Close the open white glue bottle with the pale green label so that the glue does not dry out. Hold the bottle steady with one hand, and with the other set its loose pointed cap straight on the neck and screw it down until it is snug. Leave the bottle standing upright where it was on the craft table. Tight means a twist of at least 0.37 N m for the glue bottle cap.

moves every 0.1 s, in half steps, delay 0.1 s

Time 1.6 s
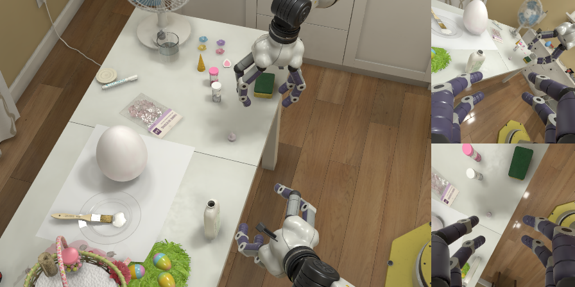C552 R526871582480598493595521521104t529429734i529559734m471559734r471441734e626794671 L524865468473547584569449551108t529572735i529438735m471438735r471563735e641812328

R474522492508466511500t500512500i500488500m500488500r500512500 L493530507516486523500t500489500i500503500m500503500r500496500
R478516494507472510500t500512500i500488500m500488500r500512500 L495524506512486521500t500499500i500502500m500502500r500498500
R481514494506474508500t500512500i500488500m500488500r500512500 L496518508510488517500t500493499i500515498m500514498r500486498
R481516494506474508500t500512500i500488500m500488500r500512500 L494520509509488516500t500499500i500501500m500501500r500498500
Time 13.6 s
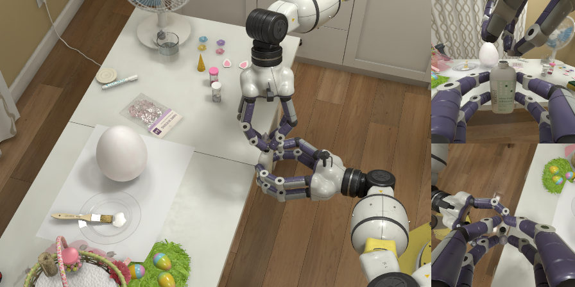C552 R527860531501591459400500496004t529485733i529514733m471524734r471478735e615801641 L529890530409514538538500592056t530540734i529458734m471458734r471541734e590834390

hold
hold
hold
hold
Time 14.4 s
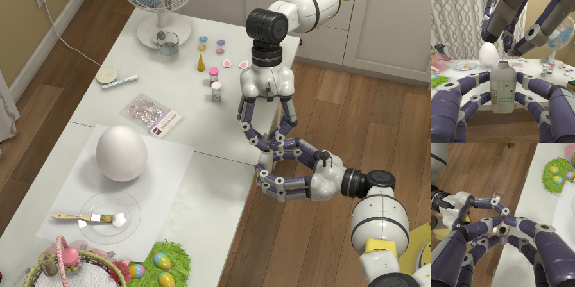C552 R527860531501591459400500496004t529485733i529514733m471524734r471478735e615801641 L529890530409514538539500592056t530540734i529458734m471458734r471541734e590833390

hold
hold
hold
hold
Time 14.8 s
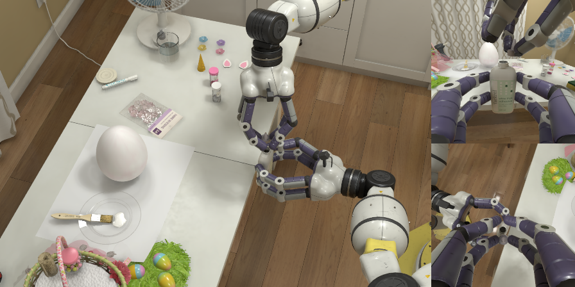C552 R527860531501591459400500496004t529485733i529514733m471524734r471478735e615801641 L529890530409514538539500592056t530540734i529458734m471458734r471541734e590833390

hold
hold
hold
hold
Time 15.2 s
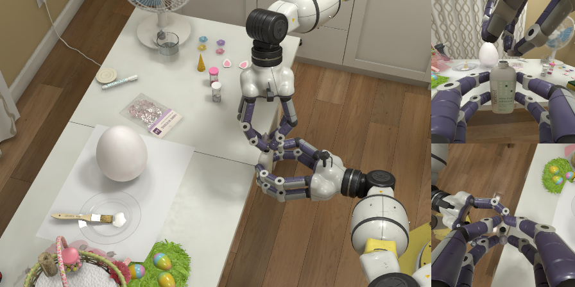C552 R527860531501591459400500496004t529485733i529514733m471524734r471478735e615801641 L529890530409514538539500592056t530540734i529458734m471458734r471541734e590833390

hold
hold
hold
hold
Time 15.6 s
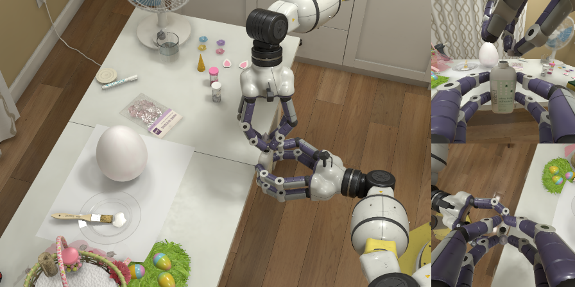C552 R527860531501591459400500496004t529485733i529514733m471524734r471478735e615801641 L529890530409514538539500592056t530540734i529458734m471458734r471541734e590833390

hold
hold
hold
hold
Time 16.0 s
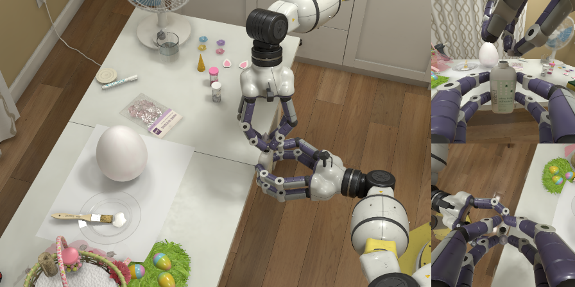C552 R527860531501591459400500496004t529485733i529514733m471524734r471478735e615801641 L529890530409514538539500592056t530540734i529458734m471458734r471541734e590833390

hold
hold
hold
hold
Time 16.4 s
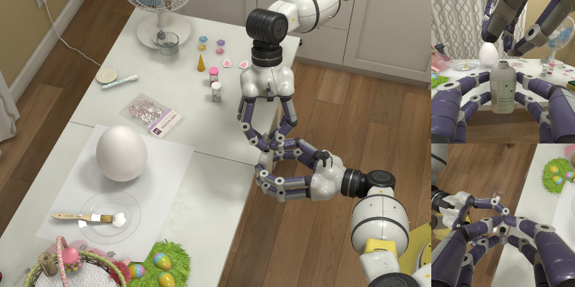C552 R527860531501591459400500496004t529485733i529514733m471524734r471478735e615801641 L529890530409514538539500592056t530540734i529458734m471458734r471541734e590833390

R502502489
R504504478
R505508472
R502510476
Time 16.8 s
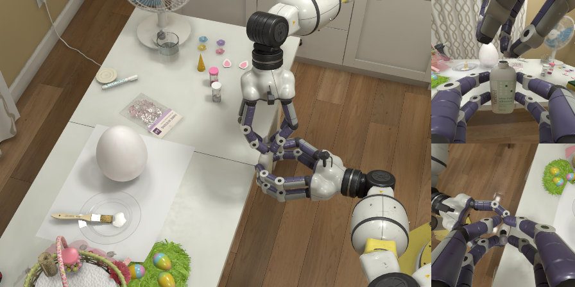C552 R528861527501591459400500496004t529485733i529514733m471524734r471478735e614802639 L529890530409514538538500592056t530540734i529458734m471458734r471541734e590833390

R502508482
R500506490
R500504497 L500498500
hold
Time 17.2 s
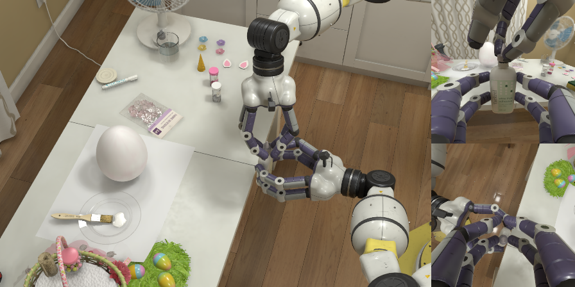C552 R528863525501591460400500496004t529485733i529514733m471524734r471478735e614802637 L529890530409514538539500592056t530540734i529458734m471458734r471541734e590833390

R500500500
hold
hold
hold
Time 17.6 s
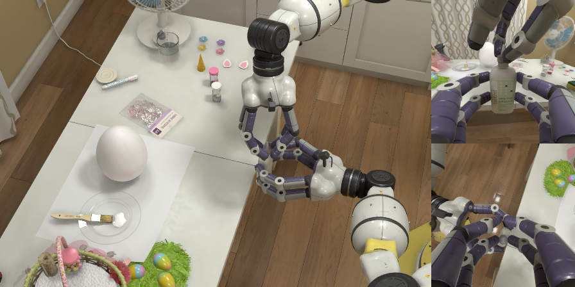C552 R528863525501591459400500496004t529485733i529514733m471524734r471478735e614803637 L529890530409514538539500592056t530540734i529458734m471458734r471541734e590833390

hold
hold
hold
hold
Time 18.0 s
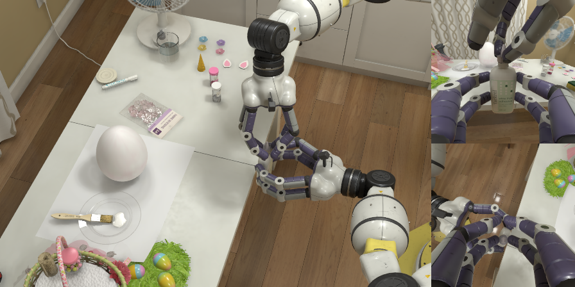C552 R528863525501591459400500496004t529485733i529514733m471524734r471478735e614803637 L529890530409514538539500592056t530540734i529458734m471458734r471541734e590833390

hold
hold
hold
R500502500
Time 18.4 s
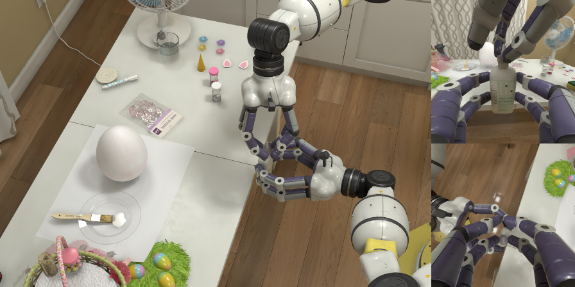C552 R528863525501591459400500496004t529485733i529514733m471524734r471478735e614803637 L529890530409514538539500592056t530540734i529458734m471458734r471541734e590833390

R500504500
R500506500
R500506500
R500504500
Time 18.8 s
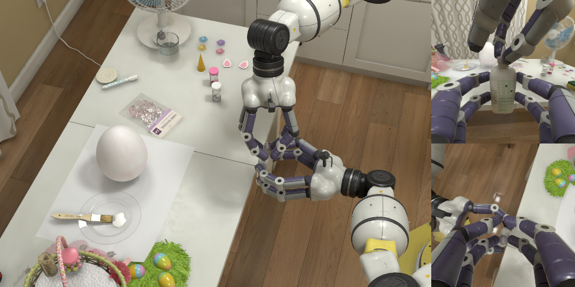C552 R528864525501591459400500496004t529485733i529514733m471524734r471478735e614803637 L529890530409514538539500592056t530540734i529458734m471458734r471541734e590833390

R500502500
R500502500
hold
hold
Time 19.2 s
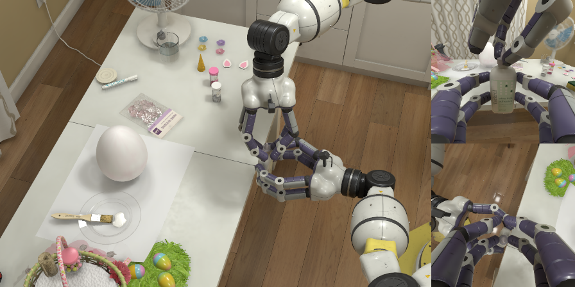C552 R528865525501591459400500496004t529485733i529514733m471524734r471478735e614803637 L529890530409514538539500592056t530540734i529458734m471458734r471541734e590833390

hold
hold
hold
hold
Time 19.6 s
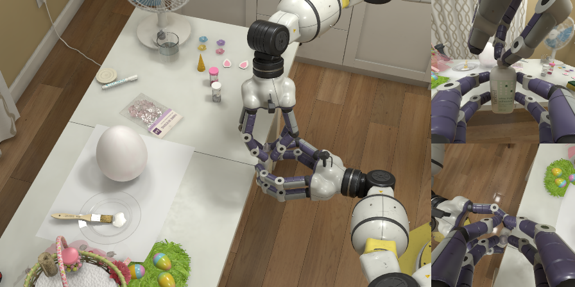C552 R528865525501591459400500496004t529485733i529514733m471524734r471478735e614803637 L529890530409514538539500592056t530540734i529458734m471458734r471541734e590833390

hold
hold
hold
R500502500
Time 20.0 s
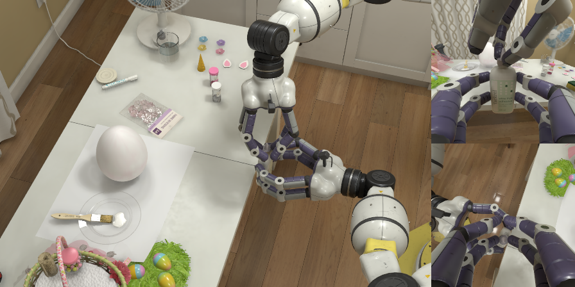C552 R528865525501591459400500496004t529485733i529514733m471524734r471478735e614803637 L529890530409514538539500592056t530540734i529458734m471458734r471541734e590833390

R500504500500502500500
R500504500500514500500
R497502500500528500500
R496500501500540500500
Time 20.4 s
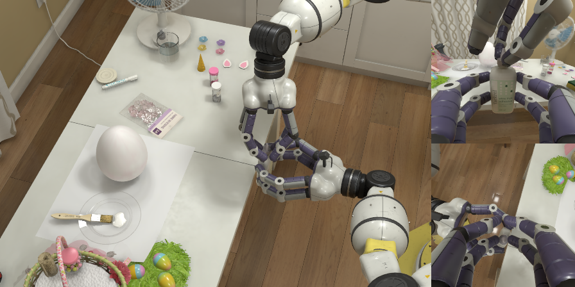C552 R527865525497591460400500507004t529485733i529514733m471524734r471478735e614803640 L529890530409514538539500592056t529540734i529458734m471458734r471541734e590833390

R494502502499550498500
R492502503499556498500
R494502505498562501500
R495502504498564501500
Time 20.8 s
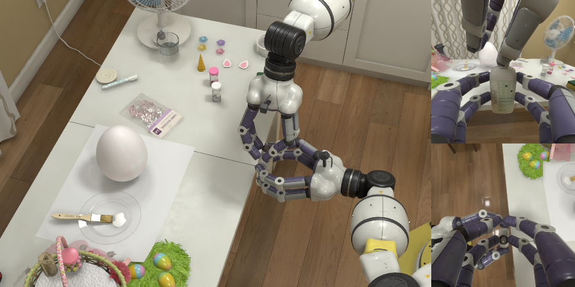C552 R525865525480591465413500549004t529485733i529514733m471524734r471478735e616798646 L529890530409514538539500592056t529541734i529459734m471458734r471541734e590833390

R495502506500566500500e506460505 Li500538487m500539486r500462486
R495502506500566500500e503456490
R496502505500566500500e500456476
R497504507500566500500
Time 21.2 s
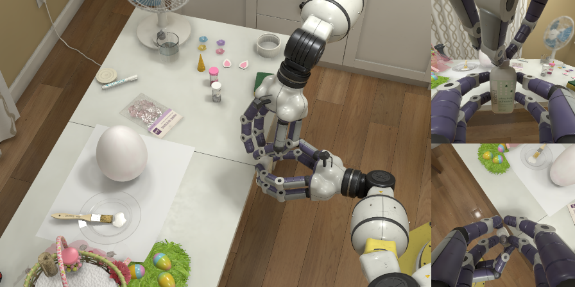C552 R523865528465591479449500586004t529485733i529514733m471524735r471478735e617789644 L529891530409514538539500592056t529540734i529458734m471458734r471541734e590834390

R497500507500564500500
R499502508502560499500
R499502506502552499500
R501502502503532500500
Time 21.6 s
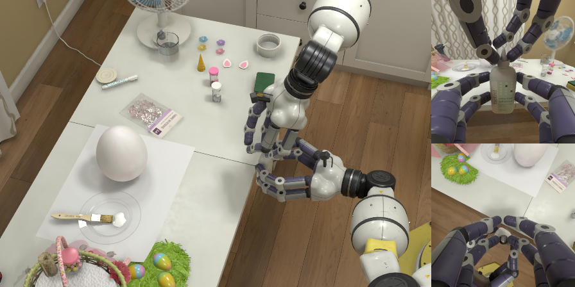C552 R522865530460591496492501600004t529485733i529514733m471524735r471478735e616783635 L529890530409513538539500592056t529540734i529458734m471458734r471541734e590834390

R501502502
hold
hold
hold
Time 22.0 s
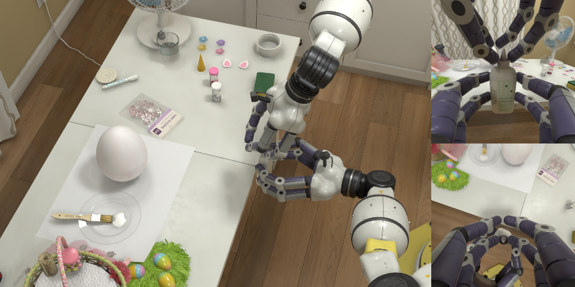C552 R522865530459591498497500600004t529485733i529514733m471524735r471478735e616783633 L529890530409513538539500592056t529540734i529458734m471458734r471541734e590834390

hold
hold
hold
hold
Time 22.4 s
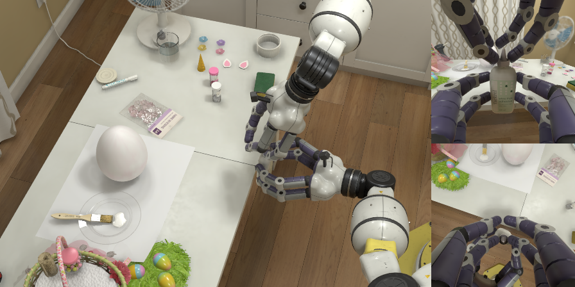C552 R522865530459591498496500600004t529485733i529514733m471524735r471478735e616783633 L529890530409513538539500592056t529540734i529458734m471458734r471541734e590834390

hold
hold
Rt500499501i500501500m500494498r500505498
Rt500493501i500507501m500499499r500500499
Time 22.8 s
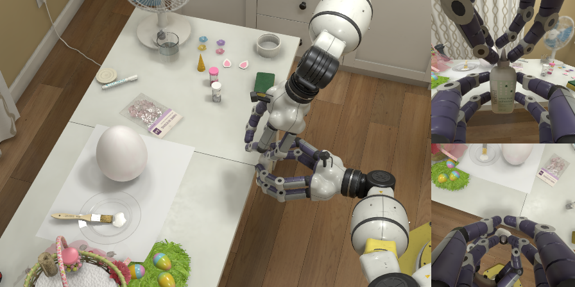C552 R522865530459591498496500600004t529484733i529514733m471524734r471478735e616783633 L529890530409513538539500592056t529540734i529458734m471458734r471541734e590834390

Rt500487502i500514502m500505500r500494500
Rt500486501i500515501m500507500r500491500
Ri500511501m500507501r500491501
Rm500504500r500495500
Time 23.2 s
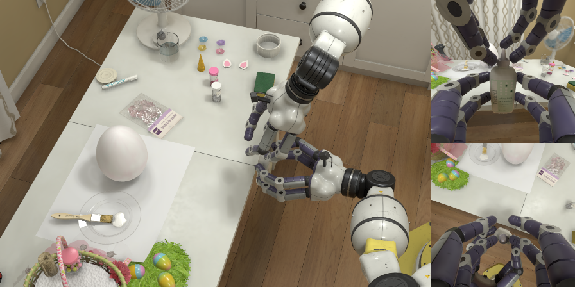C552 R522866530459591499496500600035t529469735i529530734m471530735r471469735e616783633 L529890530409513538539500592056t529540734i529458734m471458734r471541734e590833390

Rr500499500
hold
R502500499499492496500
R506504498501476487500
